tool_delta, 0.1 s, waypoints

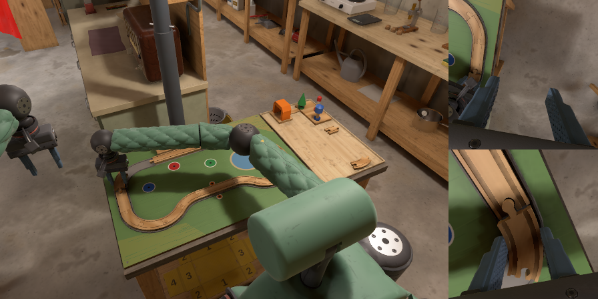R -439 917 811, 0 100 0, -99 0 -16, 39. L -502 601 586, 0 100 0, -91 0 -42, 54. Base. Camera 965, -1 68 73, 100 2 0

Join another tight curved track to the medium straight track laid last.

R500500508500500500486 L500500500500500499500 B500500500
